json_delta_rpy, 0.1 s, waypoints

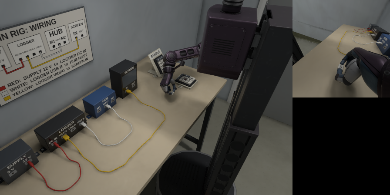R 238 -90 51, -50 17 -85, 33 94 0, 6, tips 14 25 91, 15 50 92, 5 37 60, -8 34 54, -17 33 48. Base. Camera 42 774 730, 29 -72 -63, -93 -38 0

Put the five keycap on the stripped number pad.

{"arm": {"position": {"x": -2.1, "y": -17.2, "z": 0.7}, "rotation": {"roll": -0.2, "pitch": 0.2, "yaw": 7.8}, "grip": 0.04, "thumb": {"thumb_x": 0.0, "thumb_y": 1.2, "thumb_z": -0.6}, "index": {"index_x": 0.0, "index_y": -0.8, "index_z": -0.3}, "middle": {"middle_x": -0.1, "middle_y": 0.0, "middle_z": -0.1}, "ring": {"ring_x": -0.1, "ring_y": 0.1, "ring_z": -0.1}, "little": {"little_x": 0.3, "little_y": 0.0, "little_z": -0.1}}, "base": {"forward": -0.1, "left": 0.1, "turn_left": 0.0}}
